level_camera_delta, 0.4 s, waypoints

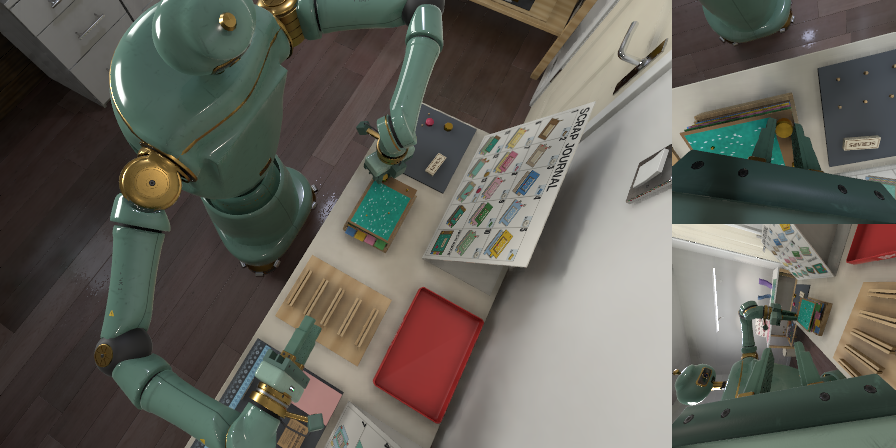R -49 698 24, 46 21 86, 24 90 -35, 30. L 120 845 407, -1 100 1, 83 0 56, 23. Base. Camera 920, 0 95 31, 100 0 0

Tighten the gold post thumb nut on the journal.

R500500500 L501499501499603500477 B500500500
